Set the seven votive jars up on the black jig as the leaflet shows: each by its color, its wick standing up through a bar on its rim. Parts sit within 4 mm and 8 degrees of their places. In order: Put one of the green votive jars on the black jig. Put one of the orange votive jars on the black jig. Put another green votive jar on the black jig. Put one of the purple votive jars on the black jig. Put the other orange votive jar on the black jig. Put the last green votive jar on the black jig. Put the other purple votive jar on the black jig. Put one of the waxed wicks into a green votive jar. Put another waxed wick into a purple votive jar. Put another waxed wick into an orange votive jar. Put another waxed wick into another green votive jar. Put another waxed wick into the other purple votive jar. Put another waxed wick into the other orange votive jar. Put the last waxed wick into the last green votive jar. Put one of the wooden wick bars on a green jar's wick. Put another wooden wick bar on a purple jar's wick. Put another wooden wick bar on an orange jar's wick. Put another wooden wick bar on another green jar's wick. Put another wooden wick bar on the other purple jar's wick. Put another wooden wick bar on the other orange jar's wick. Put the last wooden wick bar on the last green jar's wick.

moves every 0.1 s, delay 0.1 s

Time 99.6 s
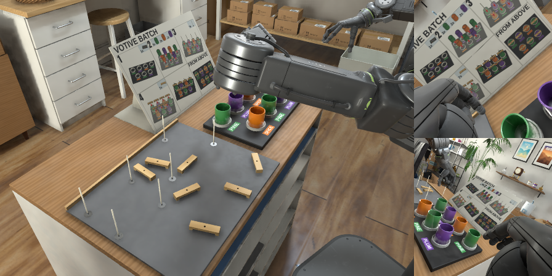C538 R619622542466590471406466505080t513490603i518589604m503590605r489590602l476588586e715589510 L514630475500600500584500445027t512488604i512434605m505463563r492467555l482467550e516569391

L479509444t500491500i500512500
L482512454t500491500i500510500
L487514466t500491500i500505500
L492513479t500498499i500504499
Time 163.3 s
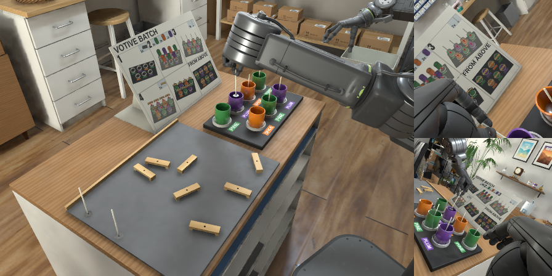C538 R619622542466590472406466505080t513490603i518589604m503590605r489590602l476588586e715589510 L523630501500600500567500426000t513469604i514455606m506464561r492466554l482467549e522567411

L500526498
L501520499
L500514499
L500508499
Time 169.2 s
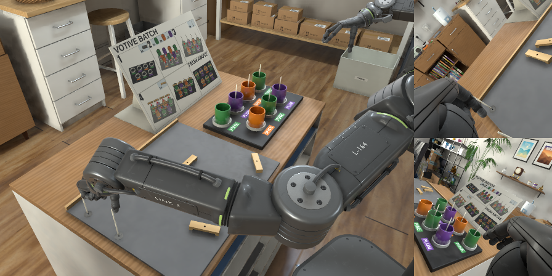C538 R619622542466590472406466505080t513490603i518589604m503590605r489590602l476588586e714589511 L449637369500600500567500426021t513484604i512437606m506464562r492466555l482467550e534595331

hold
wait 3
L502499501
hold
hold
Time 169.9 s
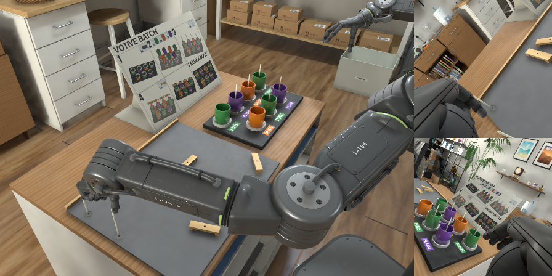C538 R619622542466590472406466505080t513490603i518589604m503590605r489590602l476588586e714589511 L449637369500600499567500426021t513484604i512437606m506464562r492466555l482467550e534595331

hold
L502504499t500496500i500504500
L502510499501500500500t500494500i500506500
L502517499i500506500
L502520500t500495500i500506500
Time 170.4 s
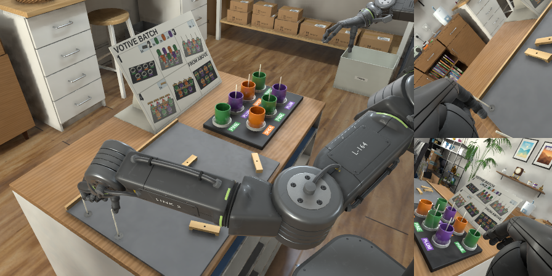C538 R619622542466590472406466505080t513490603i518589604m503590605r489590602l476588586e714589511 L449638369500600500567500426016t513481605i512440606m506464562r492466555l482467550e534595331

L501518500t500496500
L501513500t500499500
Lt500499499i500503499
Lt500499500i500501500
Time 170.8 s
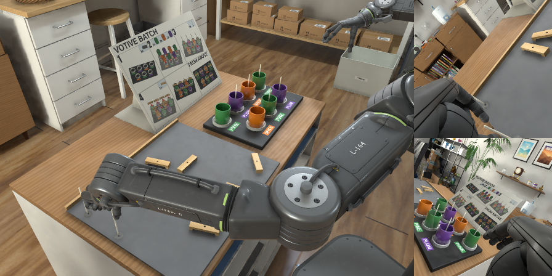C538 R619622542466590472406466505080t513490603i518589604m503590605r489590602l476588586e714589511 L449644369500600500567500426009t513476605i513446606m506464562r492466555l482467550e534596331

Lt500499500i500502500
Li500501500m500500499
Lt500499500i500499500m500500501
Li500499500m500500501
L501499499
hold
L500499499
hold
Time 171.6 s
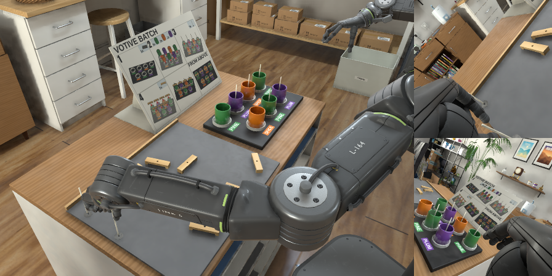C538 R619622542466590472406466505080t513490603i518589604m503590605r489590602l476588586e714589511 L449645369500600500567500426007t513475604i513447606m506464563r492466555l482467550e534596331

hold
hold
Lt499498500i500503500
Lt500496500i501506500
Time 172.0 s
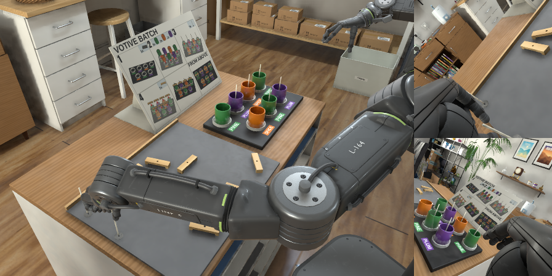C538 R619622542466590472406466505080t513490603i518589604m503590605r489590602l476588586e714589511 L449645369500600500567500426007t513475604i513447606m506464563r492466555l482467550e534596331

Lt500496500
Lt500496500i501506500
Lt500496500i501506500
Lt500496500i500505499
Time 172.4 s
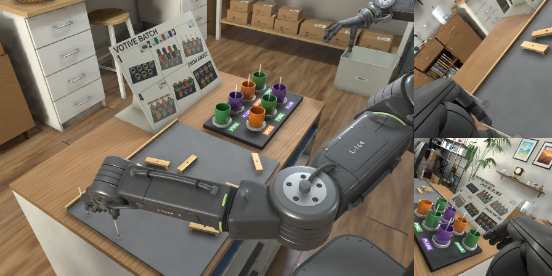C538 R619622542466590472406466505080t513490603i518589604m503590605r489590602l476588586e714589511 L449645369500600500567500426000t513470604i514454606m506464563r492466555l482467550e534596331

Lt500496500
Lt500499499i500502499m500500499
hold
Lr500500499l500500499
